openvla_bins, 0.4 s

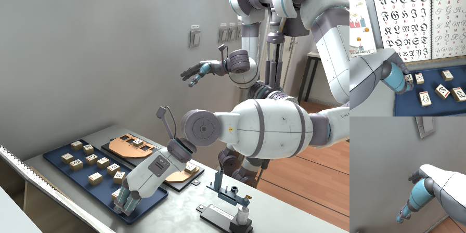R 63 -175 1199, -83 56 7, -20 -41 89, 119, tips 21 -14 152, 30 130 154, 6 130 155. L -112 206 619, -44 71 56, 49 -34 81, 17, tips 22 -32 153, 23 -84 155, 9 -54 93. Base. Camera 474, 4 -91 -41

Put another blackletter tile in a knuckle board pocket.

128 128 128 128 128 128 255 128 128 128 128 128 128 128 128 128 128 128 128 128 128 128 16 127 124 127 129 135 128 128 128 128 128 128 128
